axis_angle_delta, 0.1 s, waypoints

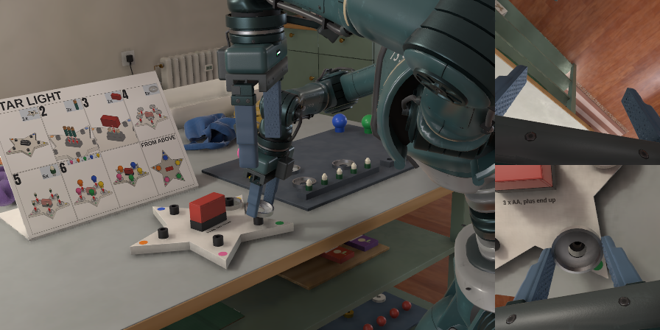R 392 -124 61, 24 -6 -97, -27 -96 0, 54. L 268 318 329, 0 0 -100, 0 100 0, 110. Base. Camera 71 1070 562, 26 -91 -32, -96 -26 -5

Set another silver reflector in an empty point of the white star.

right position: 0.0 0.0 -0.3; gripper: 4.4
base: 0.0 0.0 0.0
